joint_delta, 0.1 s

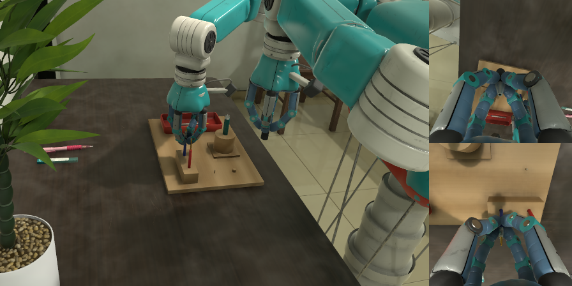R joints 99 19 -86 60 101 -82 3, 538 -9 84, 0 0 -100, 54 84 0, 4, tips 0 -7 124, 9 0 123, 0 10 124, -10 0 123. L joints 96 48 -66 110 -78 96 155, 403 111 192, 0 0 -100, 33 94 0, 7, tips 0 10 122, 11 0 122, 0 -10 123, -10 0 123. Torso joints 328. Base. Camera 570 714 516, -11 -85 -52, -99 7 10

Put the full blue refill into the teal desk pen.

R502499501498501498499496t500501499i494500499m500499499r504500500 L500500500500500500500493t499488493i483503490m498518489r519503488 B500500500
